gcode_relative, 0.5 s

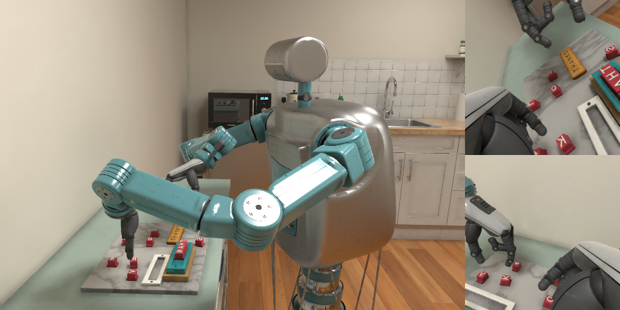R 456 52 130, 16 55 -82, 96 -27 0, 29, tips 15 16 124, 15 77 125, 6 43 74. L 581 156 76, 0 -1 -100, 1 100 -1, 29, tips 15 -16 124, 15 -77 125, 7 -43 74. Base. Camera 548 998 490, -24 -94 -23, -97 24 1

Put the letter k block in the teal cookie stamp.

T2 G91 G1 X-3.2 Y-21.0 Z-36.0 A0.5 B-0.1 C0.0 S16.8
T2 M100 (thumb) 0.1 -5.5 0.0
T2 M100 (index) 0.0 8.2 0.0
